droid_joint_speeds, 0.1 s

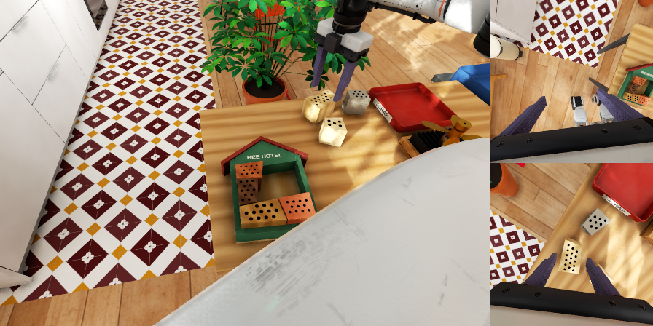R joints 97 64 -106 58 -82 84 81, 493 -569 852, -1 1 -100, -100 -2 1, 74. L joints 127 30 -100 83 -60 103 -127, 461 158 1112, 0 0 -100, 0 -100 0, 128. Torso joints 305. Base. Head -34 52. Camera 132 -42 1267, 51 -34 -79, -56 -83 0

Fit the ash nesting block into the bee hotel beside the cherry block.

[-0.09, -0.03, 0.00, -0.11, 0.03, -0.06, -0.07, 0.42, 0.00, -0.01, 0.00, -0.01, 0.00, 0.00, 0.00, 0.00, 0.000, 0.000, 0.000, 0.00, 0.00, 0.00]
